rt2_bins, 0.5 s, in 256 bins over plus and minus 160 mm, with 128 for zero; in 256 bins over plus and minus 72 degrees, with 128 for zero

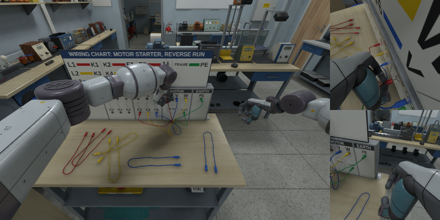R 732 -411 1018, 3 42 -91, 100 -8 0, 12, tips 24 35 133, 26 81 135, 8 54 93. L 910 -21 994, 29 -52 -81, -2 -84 53, 0, tips 25 -43 134, 27 -68 136, 9 -56 78. Base. Head 0 38. Camera 162 0 1520, 79 0 -62, 0 -100 0

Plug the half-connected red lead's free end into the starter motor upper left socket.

0 128 128 128 128 128 128 228 128 128 128 128 128 128 128 128 128 133 128 128 128 128 127 255 128 125 127 128 130 127 128 128 128 128 128 128 128 128
